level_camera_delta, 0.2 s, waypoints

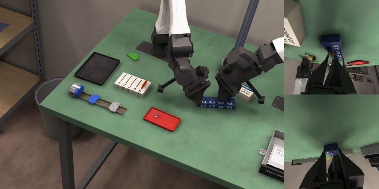R 279 1177 1273, 71 71 -3, 3 0 100, 40. L 363 1166 1276, -59 76 26, -42 -1 -91, 18. Camera 1204, 4 68 74, 100 -6 0

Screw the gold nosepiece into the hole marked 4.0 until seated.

R500500500500500500490 L500499501501454500500
